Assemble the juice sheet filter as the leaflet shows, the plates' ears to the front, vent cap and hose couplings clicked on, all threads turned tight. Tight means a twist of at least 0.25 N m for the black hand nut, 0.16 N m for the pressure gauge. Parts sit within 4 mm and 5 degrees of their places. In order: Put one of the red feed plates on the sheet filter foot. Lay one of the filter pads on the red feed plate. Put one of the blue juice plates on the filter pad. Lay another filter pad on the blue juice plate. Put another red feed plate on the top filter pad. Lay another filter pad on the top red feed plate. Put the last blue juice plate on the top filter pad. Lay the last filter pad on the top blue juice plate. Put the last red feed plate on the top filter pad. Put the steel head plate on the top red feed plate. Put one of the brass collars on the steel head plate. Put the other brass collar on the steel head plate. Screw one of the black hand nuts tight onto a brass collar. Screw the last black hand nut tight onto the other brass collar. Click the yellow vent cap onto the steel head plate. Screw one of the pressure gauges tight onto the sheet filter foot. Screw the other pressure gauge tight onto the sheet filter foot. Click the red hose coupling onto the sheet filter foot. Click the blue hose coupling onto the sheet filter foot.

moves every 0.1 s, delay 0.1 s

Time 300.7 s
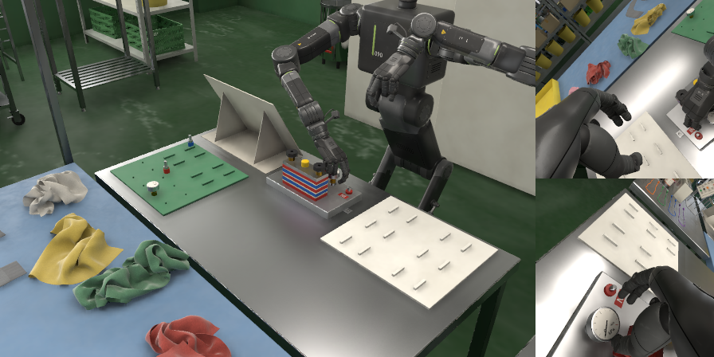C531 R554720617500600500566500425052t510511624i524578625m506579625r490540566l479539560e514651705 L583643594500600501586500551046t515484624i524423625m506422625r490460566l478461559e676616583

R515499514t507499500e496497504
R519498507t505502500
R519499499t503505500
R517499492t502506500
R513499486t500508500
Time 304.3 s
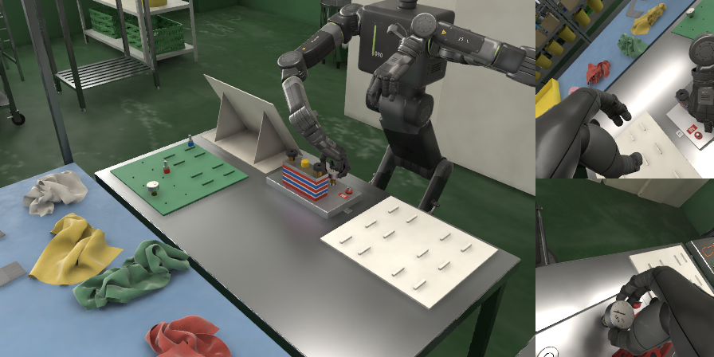C531 R553720621501600500597500477034t515522624i524571625m506571625r490540564l478539558e521655698 L583643594500600501586500551046t515484624i524423625m506422625r490460566l478461559e676616583

R501498501500504501500t504541483i497476493m500479492r500500497l501501498
R501499501500521501500r500500497l501500498e487496514
R500499501499538500500r500500497l500500498
R499499501499543500500t506542482r500500497l500500498
R499499501499539500500
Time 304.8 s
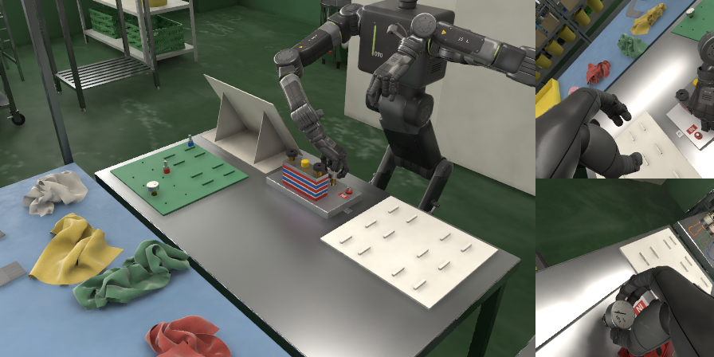C531 R554720622500600500584500445032t511523624i526569625m507571625r490540560l479540555e514653706 L583643594500600501586500551046t515484624i524423625m506422625r490460566l478461559e676616583

R499498500500533499500t512542482m498478491r500501497l500501498
R499498500499524499500e494498509
R500499501500496500500t516542482i495480493l500501498
hold
Rt517543482r500501499l500501499
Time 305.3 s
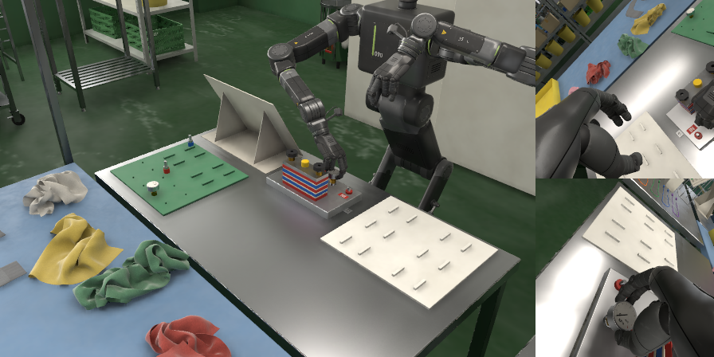C531 R554720622500600500565500424032t509522624i525568625m507571625r490541557l478541552e512652709 L583643594500600501586500551046t515484624i524423625m506422625r490460566l478461559e677616583

hold
Rt516543481i496479493r499501499
Rt512533489i497484495m499483494
Rt504512498i499494499m500494498r500500501
Rt500499500i500501500m500501500r501500500
Rt500499500i500501500m500501500
Rt501499500i500502500m500502500
